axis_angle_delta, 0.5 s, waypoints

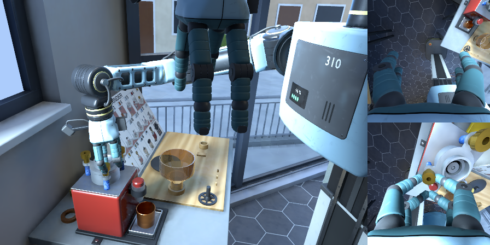R 533 -150 226, -10 0 -99, 4 -100 0, 18, tips 18 -17 130, 19 17 131, -19 6 127, -19 -5 127. L 383 153 506, 0 0 -100, 0 -100 0, 112, tips 19 66 131, 19 -66 131, -19 -66 131, -19 66 131. Base. Camera 460 435 605, -17 -89 -42, -98 17 3

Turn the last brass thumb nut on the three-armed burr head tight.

right position: 1.1 1.6 0.0; rotation: 0.00 0.00 -1.00 72.2; gripper: 0.3; thumb: 0.0 1.5 -0.6; index: 0.0 -2.3 -1.0; middle: 0.0 -1.0 -0.5; ring: 0.0 1.0 -0.5
left position: -0.1 0.0 0.0; rotation: 0.28 -0.96 0.02 0.1
base: 0.0 0.0 0.0
